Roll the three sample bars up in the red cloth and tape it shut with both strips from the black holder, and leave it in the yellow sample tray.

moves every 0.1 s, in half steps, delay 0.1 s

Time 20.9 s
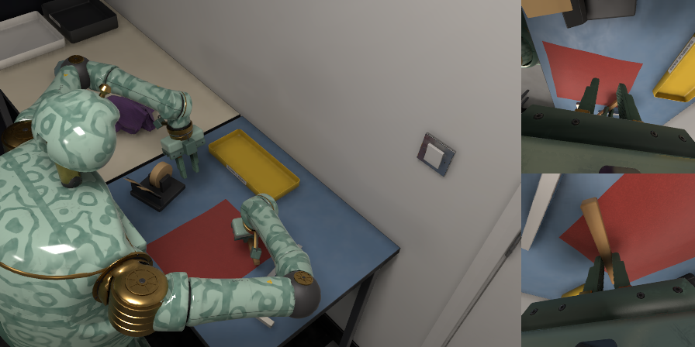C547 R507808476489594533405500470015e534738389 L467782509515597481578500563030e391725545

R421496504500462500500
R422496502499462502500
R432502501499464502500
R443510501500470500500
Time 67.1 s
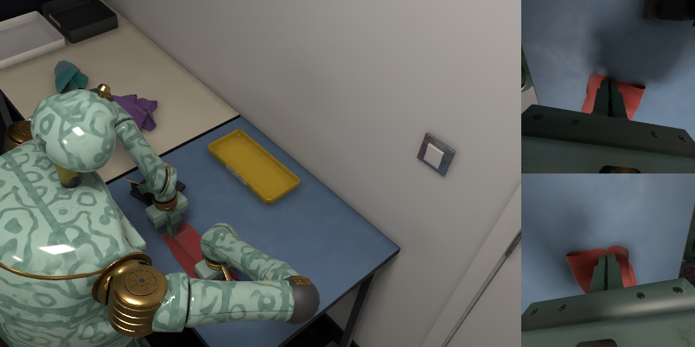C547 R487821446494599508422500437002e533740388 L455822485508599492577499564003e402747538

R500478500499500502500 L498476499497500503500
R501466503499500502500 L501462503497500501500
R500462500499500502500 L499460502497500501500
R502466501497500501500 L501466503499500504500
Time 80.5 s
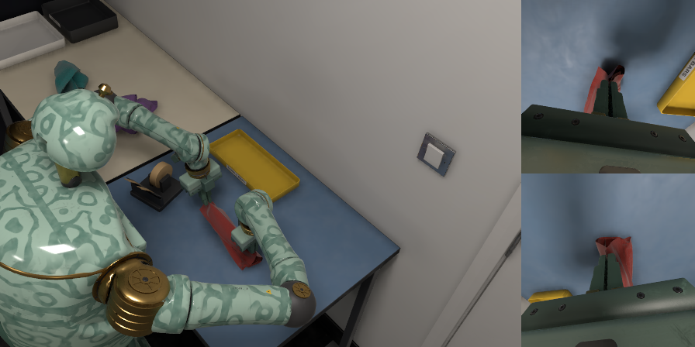C547 R512807466504599517423514437002e532745388 L479807505517599501576487564003e406746537

R516490516523500474500 L517490514523500474500
R511492512517500478500 L513492511517500480500
R508494507511500485500 L508494507511500487500
L503496503
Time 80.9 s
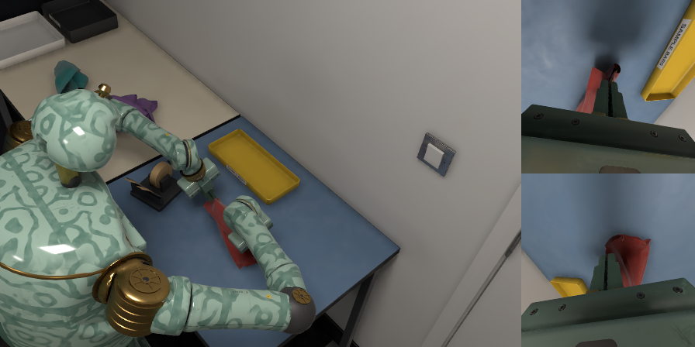C547 R515805469521593530427535441002e532746385 L482806508533593514572466561003e403748538

L502496501503500497500
hold
hold
hold
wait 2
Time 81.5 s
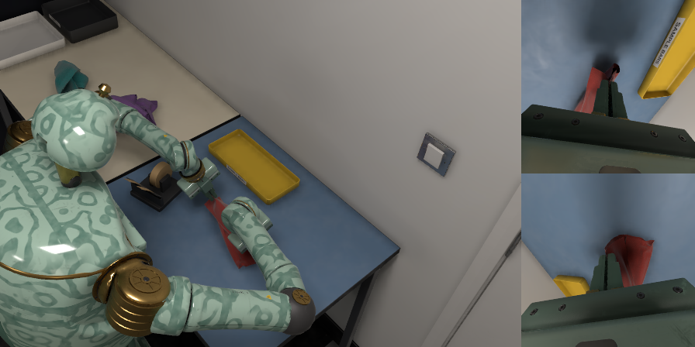C547 R515805469523592531428537441002e532747385 L483805508535592516571463560003e402749537

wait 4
R498500499499500504500 L496500499496500505500
R497500497493500508500 L494502498491500510500
R496502494486500517500 L493502496486500517500
R492502493479500525500 L492500493480500523500
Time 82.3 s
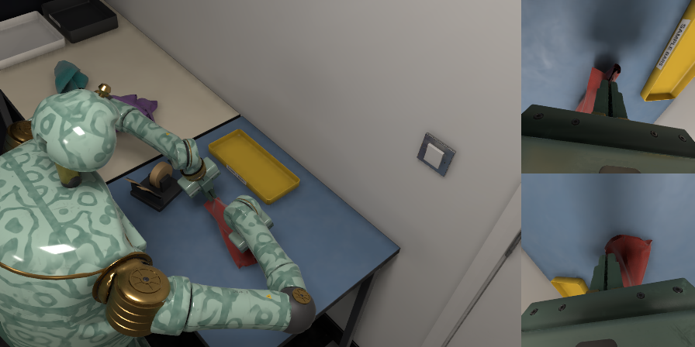C547 R515805469519594528427532440002e532746385 L482806508530595512572469561003e403748538

R490502493478500529500 L490500493476500528500
R490500493478500529500 L490500493474500529500
R490500493476500530500 L490500493474502529500
R488500492476500530500 L490500493474502528500
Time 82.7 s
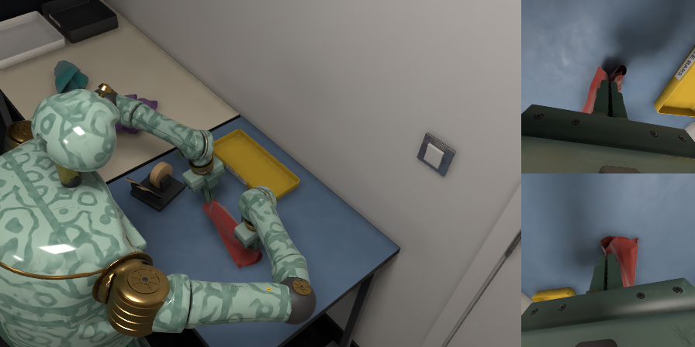C547 R513806467499599513423507437002e532744389 L480806506510599495576495565003e407746537

R487500494476500528500 L488500492476500528500
R488500492476500528500 L486502491476500530500
R485502489476500530500 L485502489476500530500
R481506488478502531500 L481506488476500530500
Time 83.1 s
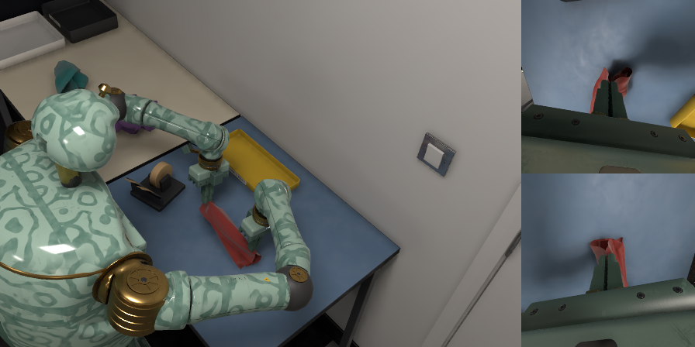C547 R510806466477597495424479438002e531742395 L478807505489597477575523563003e413744535

R477510486476502528500 L475512486476500528500
R473514485477500526500 L474516483477500526500
R475518486483500520500 L475520486484500518500
R479522487493500510500 L478524489
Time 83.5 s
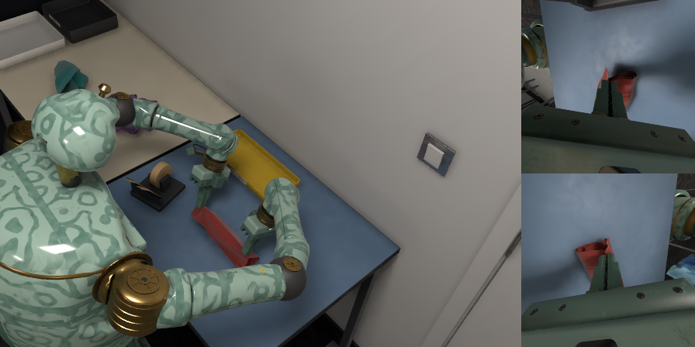C547 R506809463458589480431454444002e528744402 L473810502471588462567547557003e418745532

R478528489500500500500 L480530489503500497500
R478532491507500492500 L480536491507500492500
R482532492509500490500 L483534493509500490500
R485526493507500490500 L485528493507500492500
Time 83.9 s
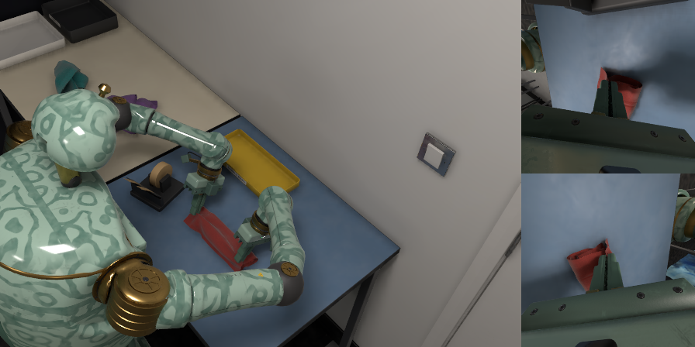C547 R501815461459589481430456443002e527748401 L469817500473589463568545557003e415749532

R491514495 L492516498504500495500
R496504499 L496506499
hold
hold
R499500497502500501518 L498498499501500498517
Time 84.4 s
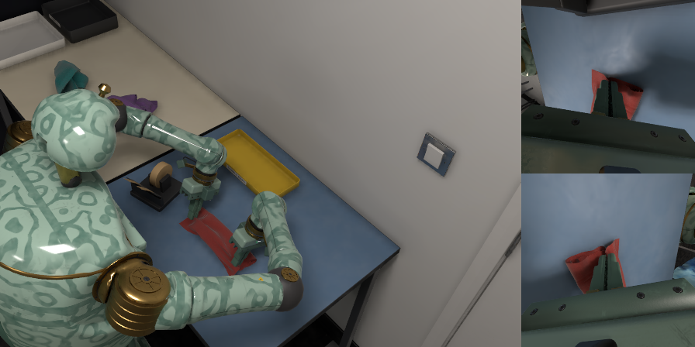C547 R500818461462591483429459442002e527750399 L467820500475591466570541558003e412751533

hold
hold
hold
R500498500
R503490503 L503490503
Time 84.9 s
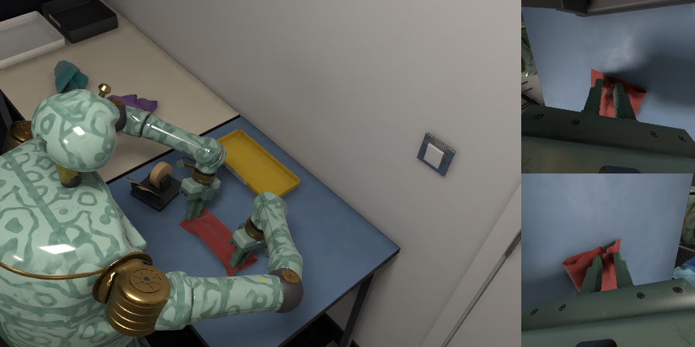C547 R500818460462591483429460442020e527750398 L467820500476591466570541559020e412751533

R509476505 L506476508
R513458506 L509458511
R515444507500500500503 L509444511500500500503
R515452511504500493500 L511450512506500494500
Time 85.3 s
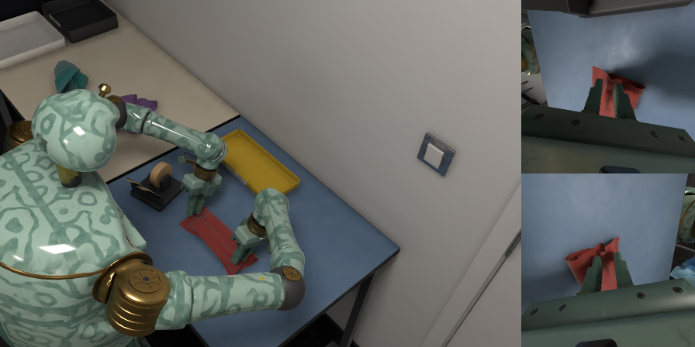C547 R502813461462591483429460442020e528747399 L469815501476591466570541559020e412749534

R519472514512500483503 L515470513515500486503
R520492517518500476500 L517492514520500477500
R521506519521500473503 L519504512523498474503
R521514519524498472500 L519508512524498472500
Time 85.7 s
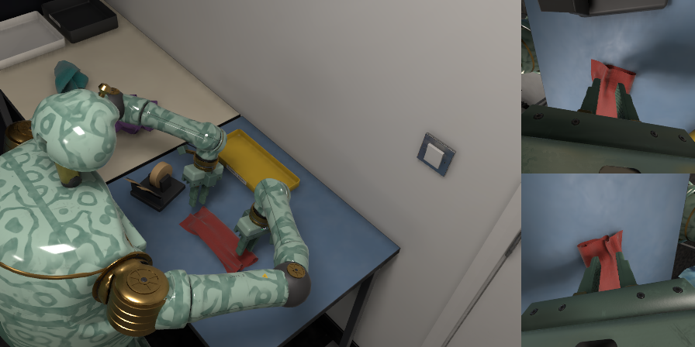C547 R506807464472595490425472440026e530743397 L472808504485595474573528562026e411745536

R521514519523498474500 L519508512523500474500
R518510516517500478500 L516506509517500478500
R511506512511500485500 L511504506513500485500
R504504506507500492500 L505502504507500492500
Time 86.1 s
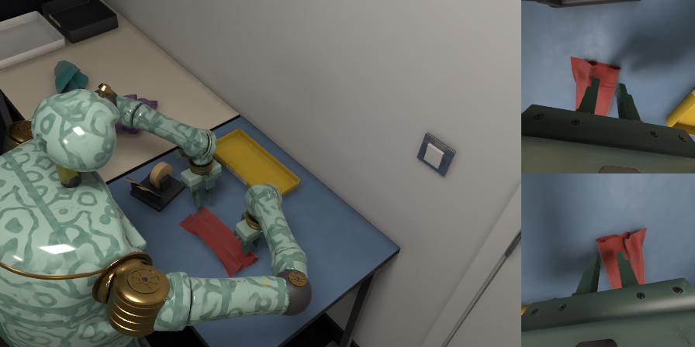C547 R510809468490599505423495437029e530745394 L476810506503599489576504565029e406746537

hold
L500500500
hold
hold
hold
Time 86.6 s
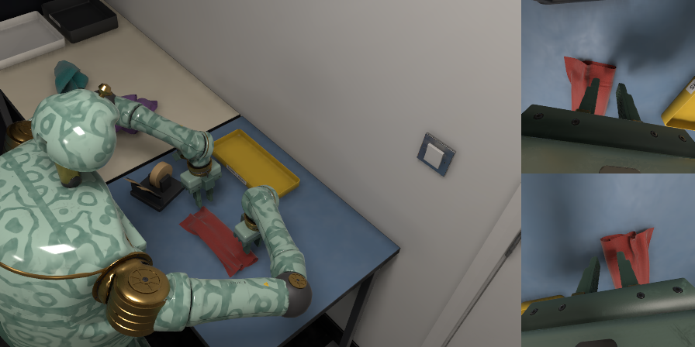C547 R511810469493599508423500437029e530746393 L477810507507599492576500565029e406747537

R504512499497500501497 L499514502499500502497
R506526500497500503500 L500528506496500505500
R504536499497500503500 L500534506
R503536499 L499534504
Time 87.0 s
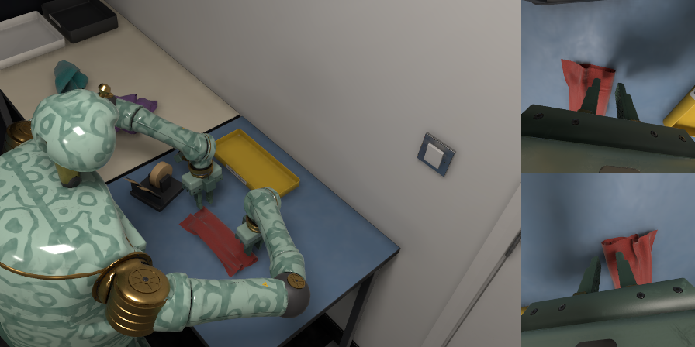C547 R512814469492599507422498437026e530747394 L477814508505599490576503565026e406748536

R500530500 L498532499
R500524500500500500500 L499526497500500500500
R501516498 L500514500
L500504500
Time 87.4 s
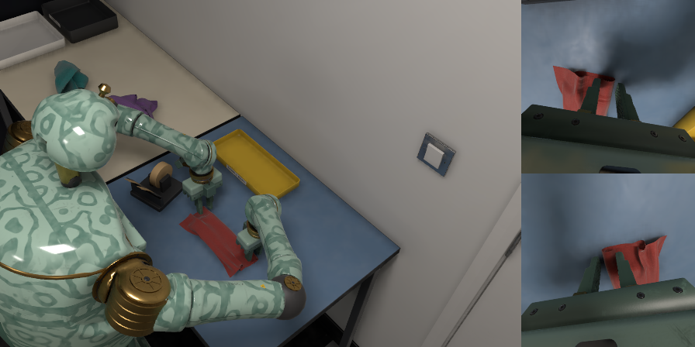C547 R512820469491599506422497437026e528751395 L477821508504599490576503564026e406752535

L498500499500500500500
R498498499
hold
R500502500 L500502500
R498506499 L501506498
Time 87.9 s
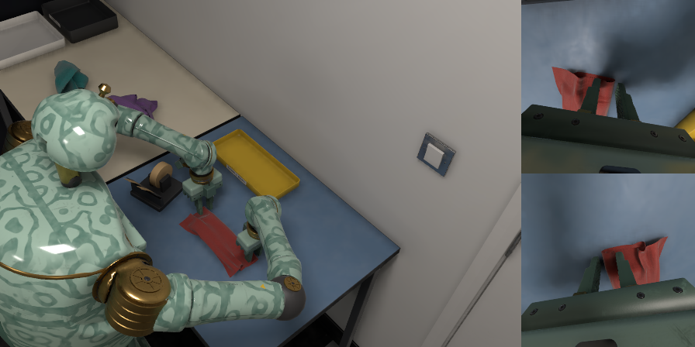C547 R512820469491599506422497437026e528751394 L476821508504599490576503564026e406752535

R498508499 L501508498
R498508499 L501508498
R498510499 L498508499
R500510500500500500474 L498508499500500500474
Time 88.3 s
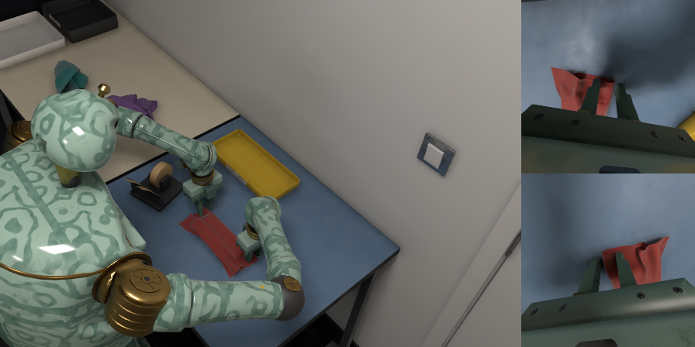C547 R512821469491599506422497437026e527752395 L477822508504599490576503564026e407753534

hold
R500508500 L500508500
hold
hold
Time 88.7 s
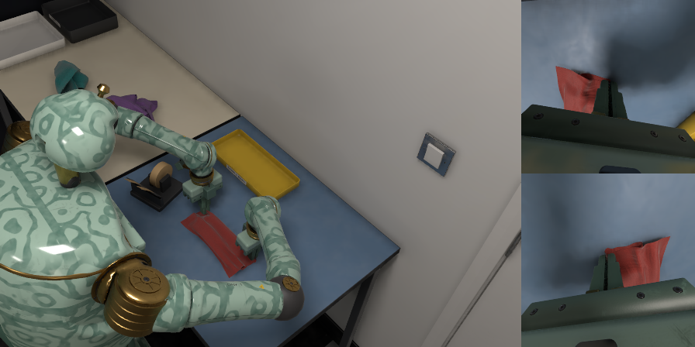C547 R512821469491599506422497437002e527752395 L477822508505599490576503564003e407753534

hold
R501494498501500498500 L499494502503500499500
R503480499504500493500 L499480504506500494500
R504470501507500490500 L501468504509500490500
R506464502511500487500 L503462503511500487500
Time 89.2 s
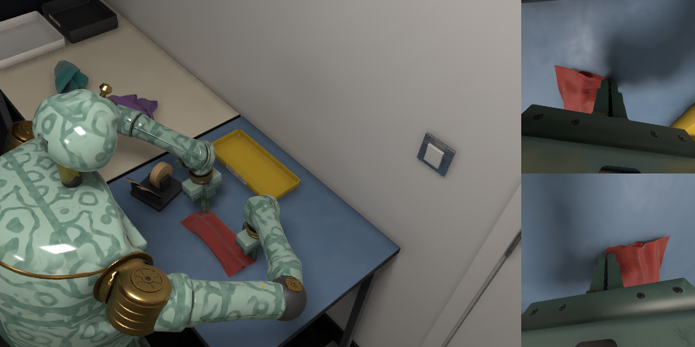C547 R512819470494599508422501437002e528751394 L477819508507599493576499565003e406752535

R511464506514500483500 L509462505514500483500
R513466506516500482500 L513466506516500482500
R511474506513500485500 L511474506513500485500
R506482502507500490500 L505482504507500490500
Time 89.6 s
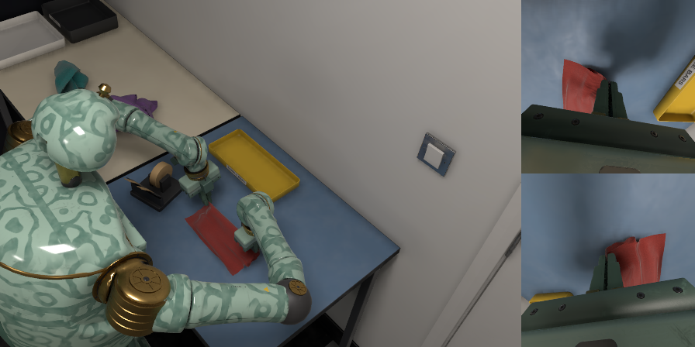C547 R514812471506598518423516438002e530748390 L479812509519598503575484564003e403749537

R504492501504500495500 L502490501504500495500
hold
L501500498
hold
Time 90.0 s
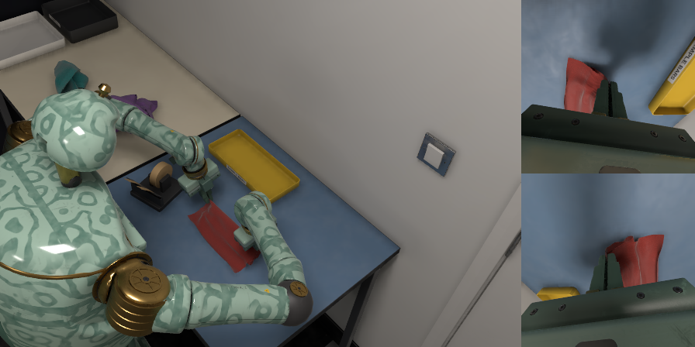C547 R515810471509597521424520438002e531747389 L479810510522597505575480563003e402749538

hold
hold
R502494501504500495500 L504494501504500495500
R508486502507500490500 L510486503509500490500
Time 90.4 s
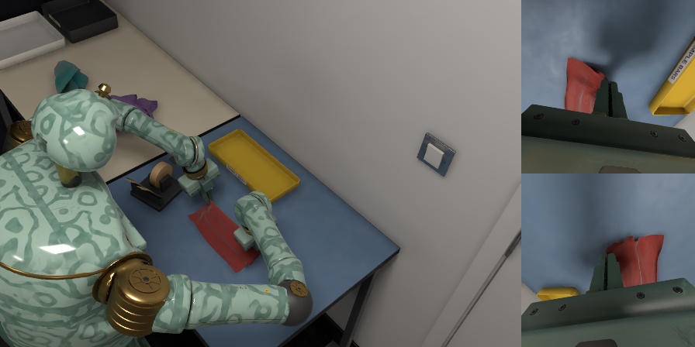C547 R515810471509597521424520438002e531747389 L480810510522597505575479563003e402749537

R517476505514500481500 L518476508516502484500
R522468509518500476500 L526468510520502477500
R528464511522500471500 L532464510524500472500
R530464512524500470500 L536464512524498472500
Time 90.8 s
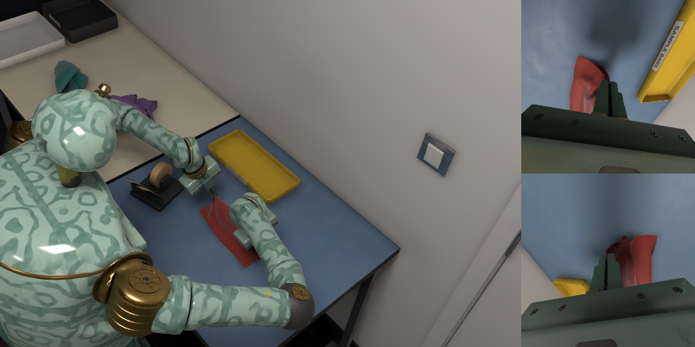C547 R519805472522592531428537442002e532746387 L484805511535592516571462559003e402749538

R530468510524500472500 L536468513524500472500
R532472510524500472500 L534472513524500470500
R532474512524498470500 L536476513524500470500
R532476512524500470500 L537476514524500472500
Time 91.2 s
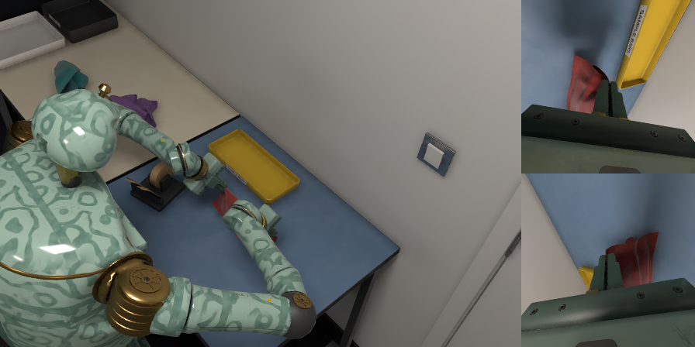C547 R526799475541579546438561450002e532747383 L492799514553579531561439551003e402751537

R532478512524500472500 L536478513524500472500
R530480512521500473500 L534480513523500474500
R523484507517500478500 L525484508517500478500
R516488503511500485500 L515488505511500487500
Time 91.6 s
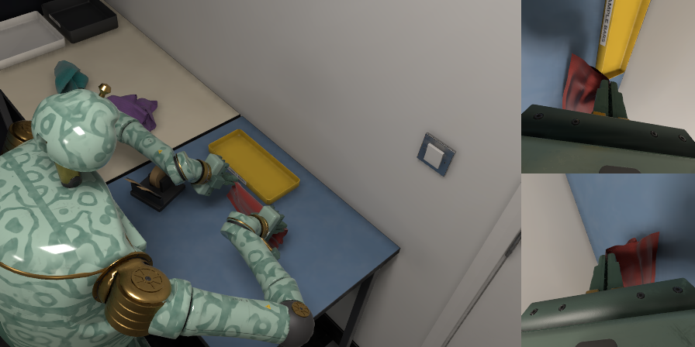C547 R532794477554562557452579461002e531750379 L500795517567561542548421539003e403754535

R506494502 L508492502506500494500
L502496501
hold
hold
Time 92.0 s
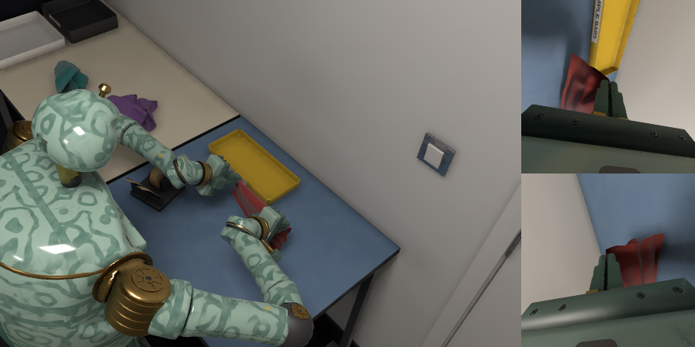C547 R534794478557557559456582464002e531751378 L501794517569557545544418536003e404756534

hold
hold
hold
hold
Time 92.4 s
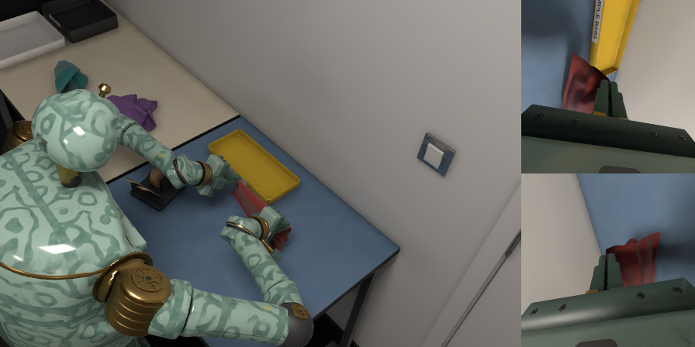C547 R534794478557557559456582464002e531751378 L501794517569557545544418536003e404756534

R501498498
hold
hold
hold
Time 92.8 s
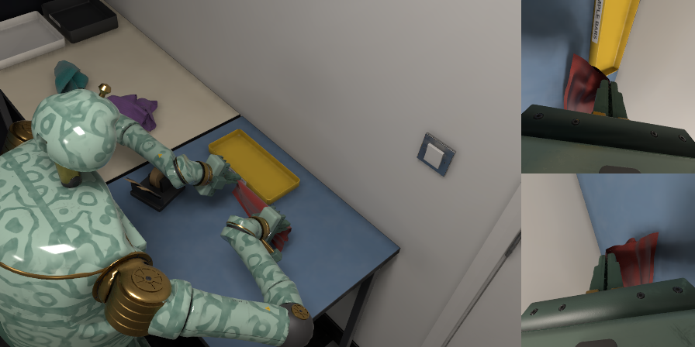C547 R534794478557557559456582464002e531751378 L501794517569557544544418536003e404756534

hold
hold
hold
hold
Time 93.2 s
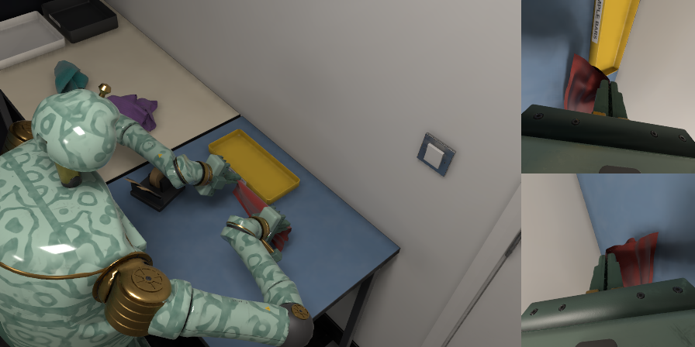C547 R534794478557557559456582464002e531751378 L501794517569557544544418536003e404756534

hold
hold
hold
hold
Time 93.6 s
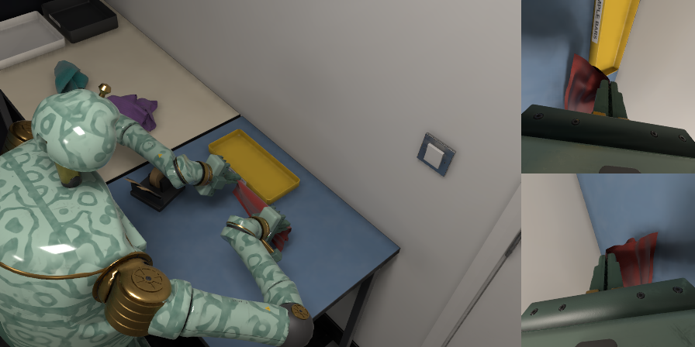C547 R534794478557557559456582464002e531751378 L501794517569557544544418536003e404756534

hold
hold
hold
hold
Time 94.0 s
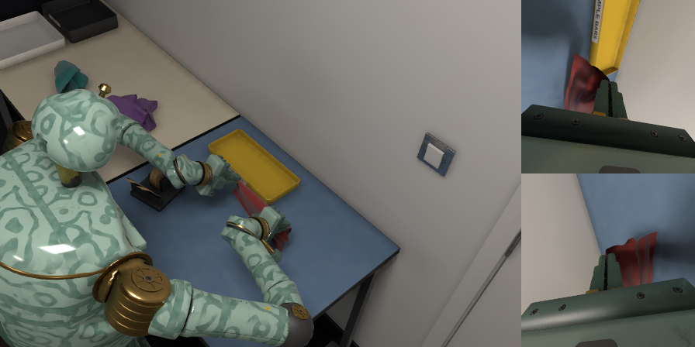C547 R534794478557557559456582464002e531751378 L501794517569557544544418536003e404756534

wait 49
R494506494 L493508496499500497500
R485514487502498501500 L485518487
R474518477 L472522476
R464518469e494516486 L464520469500498500500e487516496
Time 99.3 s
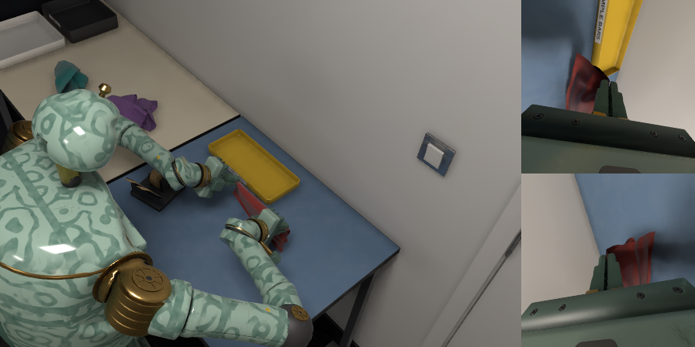C547 R533795477557557559455582464002e530752377 L500796516570557544544418537003e403757534

R460518466e492518485 L460520466
R460520468e490520486 L460520468
R463522471e490522486 L464522469
R467522473e489522488 L467522473
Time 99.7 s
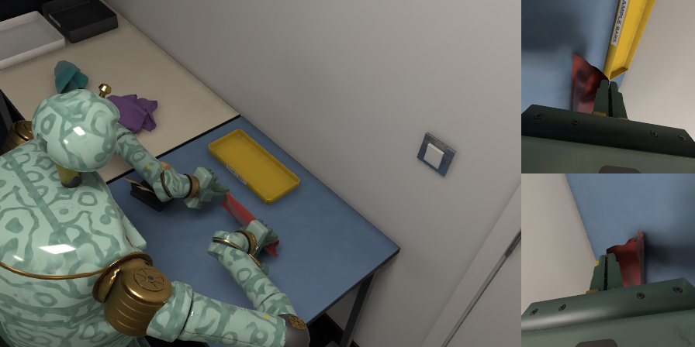C547 R525800470556557560455582464002e529756374 L492800509569557544544418537003e399761532

R474520477e490518491 L474520477
R478516483 L480514483
L488508490
R495502496
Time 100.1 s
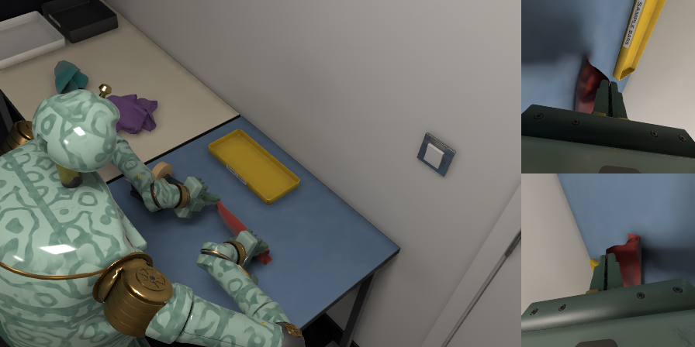C547 R519804465556557560455582464002e527760371 L486805505569557544544418537003e397765531

hold
hold
hold
hold
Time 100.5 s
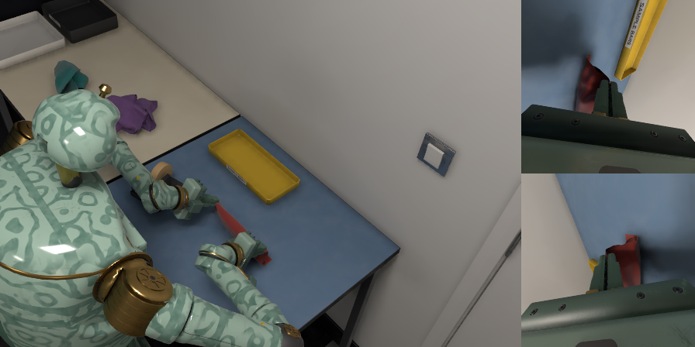C547 R519804465556557560455582464002e527760371 L486805504569557544544418537003e396765530

R500498500
hold
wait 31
R490506491 L491506489499500502500
R481514481497500501500 L480516477497500503500
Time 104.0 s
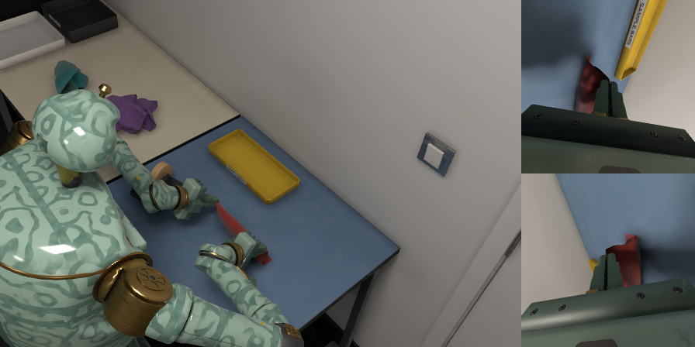C547 R519804465556557560455582464002e527760371 L486805504569557544544418537003e396765530

R470520469493500508500 L469520467493500508500
R462524463489502515500 L462520461489500513500
R459524458483502520500 L459522458483500520500
R459524458480500523500e501496490 L458524459480500523500e497506495
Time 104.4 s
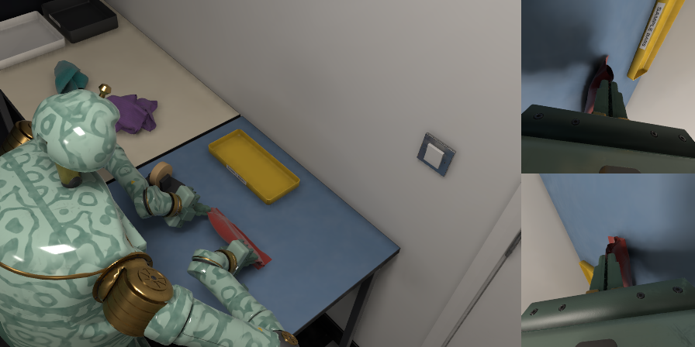C547 R512809458552565556449576459002e525762369 L479810497564565541550424542003e395768528

R463524463479500525500 L463524465479502527500
R469524467476500528500 L467524471476500528500
R471524472476500528500 L472524474476500528500
R474526475479500527500 L474524477477500526500
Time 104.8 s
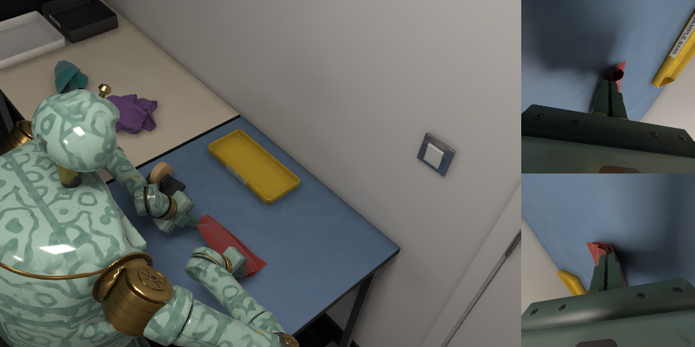C547 R504814451538581544437558448002e525761367 L471815490550582529563443553003e394769527

R482520484483502520500 L480518483483500520500
R488512490489500513500 L488512490490500512500
R493506496494500506500 L496506494496500507500
R499502497497500503500
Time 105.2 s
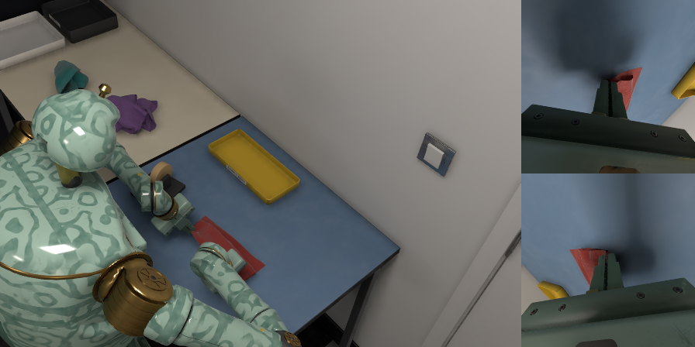C547 R501818448527590535430543443002e526760367 L468819487540590520569457558003e395769528

hold
hold
hold
R506490506503500497500 L506490506501500496500
R515482513504500495500 L514482515504502495500
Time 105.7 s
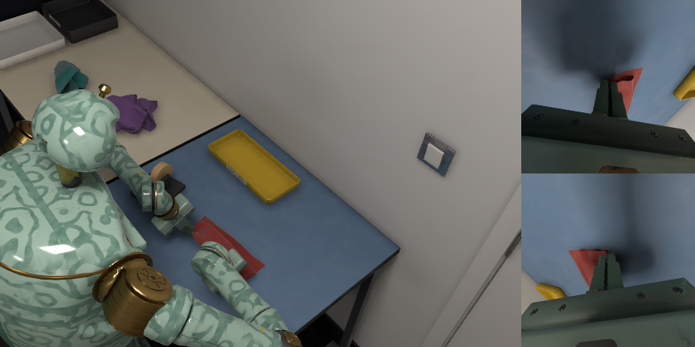C547 R501818448526590535430542443002e526760368 L468819487539590519569458558003e395769527

R525474521504500493500 L524472522504502493500
R531470527507500490500 L531470527507500492500
R538472531510500488500 L538472531507500490500
R540474534510500488500 L542474534510500488500
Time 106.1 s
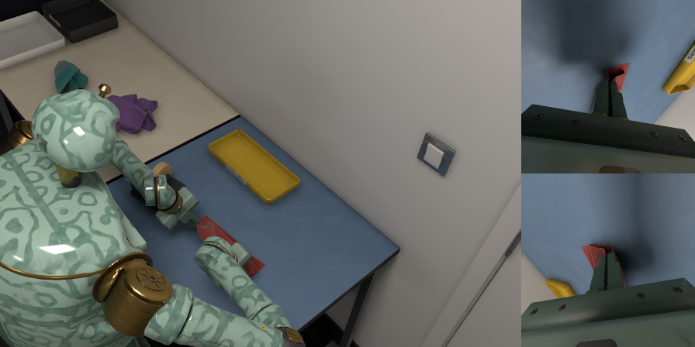C547 R506813452531587538432548445002e527758369 L473814491543588522567453557003e397767529

R539474536510500488500 L540474534511500487500
R538472533510500488500e509486511 L538472533511500487500
R531466527510500488500e508484509 L533466527510500488500
R525460521510500488500e507486504 L527460521510500488500
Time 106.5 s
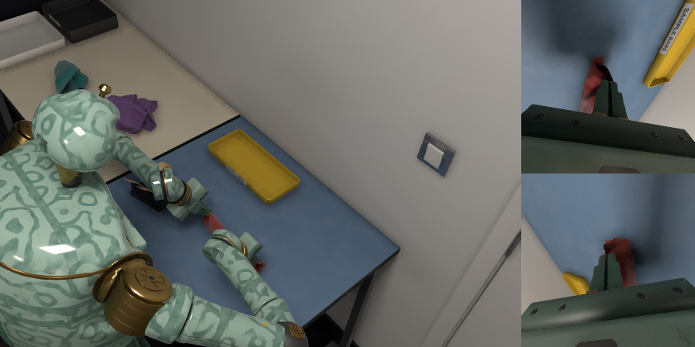C547 R514808459538582544436557448002e529756371 L481809498551582528563443553003e399764530

R515460513507500490500 L515460513507500490500
R506468506506500494500 L506468506506500494500
R503480503503500497500 L503480503
L500492500501500498500
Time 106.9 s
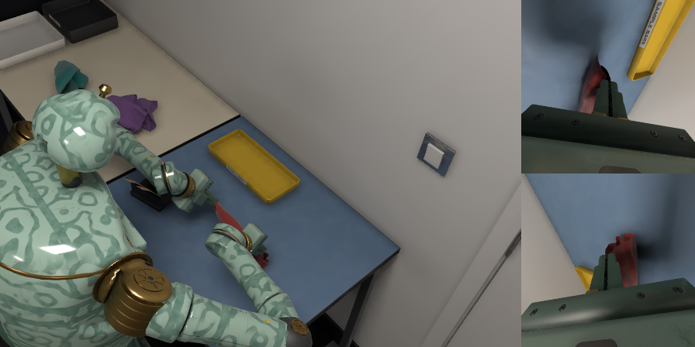C547 R518801462543576548440564452002e530754372 L485801501556577532559436549003e400762531

R500498500501500498500
hold
hold
hold
